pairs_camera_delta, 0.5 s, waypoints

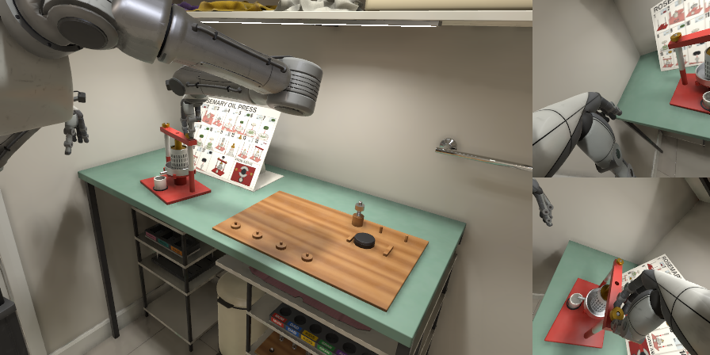R -241 -142 1107, -4 93 37, -38 -36 85, 17, tips 16 34 134, 26 69 135, 7 67 134, -11 44 63. L -579 -101 1072, -3 92 38, 17 38 -91, 104, tips 9 10 133, 25 -112 135, 6 -113 135, -11 -113 131. Base. Camera 1370, 3 -92 -38

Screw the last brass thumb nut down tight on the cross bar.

R: position x=-3 y=+0 z=+0 rotation rx=-0.7 ry=+37.9 rz=+14.9 grip=-14 thumb thumb_x=+0 thumb_y=+7 thumb_z=-1 index index_x=-1 index_y=-5 index_z=-1 middle middle_x=+0 middle_y=-2 middle_z=-1 ring ring_x=+0 ring_y=+2 ring_z=-3 | L: position x=-1 y=+0 z=+0 rotation rx=+0.0 ry=+0.0 rz=-0.1 | base forward=+0 left=+0 turn_left=+0.0
